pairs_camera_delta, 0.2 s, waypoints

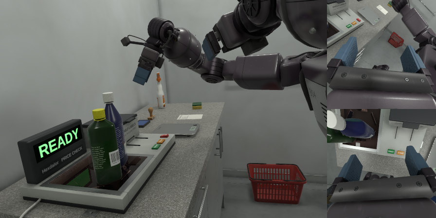R -76 -104 801, -39 90 20, 3 -20 98, 94. L 142 -141 491, -7 9 99, 92 -38 10, 94. Camera 374, -10 -97 -22

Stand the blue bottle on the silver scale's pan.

R: position x=-31 y=-11 z=-44 rotation rx=-0.5 ry=-4.7 rz=+0.1 grip=+1 | L: position x=+0 y=+0 z=+0
